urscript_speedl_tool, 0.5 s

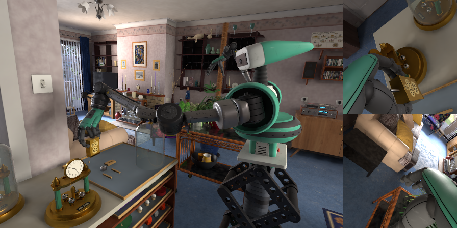R 325 10 1416, 1 100 1, -85 1 52, 96, tips 15 -12 123, 21 106 124, 4 106 125, -13 107 122, -28 104 102. L -326 301 756, 9 98 18, 42 -20 89, 46, tips 14 -16 124, 24 -77 125, 7 -77 125, -10 -43 56, -22 -42 51. Base. Camera 1332, 1 22 97, 100 -4 0

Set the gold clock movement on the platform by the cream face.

speedl(in_tool([0.000, 0.000, 0.000, 0.00, 0.00, 0.00]), a=5) # right
rq_move(0) # right
set_thumb([0.000, 0.000, 0.000]) # right
set_index([0.000, 0.000, 0.000]) # right
set_middle([0.000, 0.000, 0.000]) # right
set_ring([0.000, 0.000, 0.000]) # right
set_little([0.000, 0.000, 0.000]) # right
speedl(in_tool([-0.039, -0.192, -0.083, 0.01, -0.03, 0.13]), a=5) # left
rq_move(173) # left
set_thumb([0.000, 0.000, 0.000]) # left
set_index([0.000, 0.000, 0.000]) # left
set_middle([0.000, 0.000, 0.000]) # left
set_ring([0.000, 0.000, 0.000]) # left
set_little([0.000, 0.000, 0.000]) # left
set_base([0.000, 0.000, 0.000])
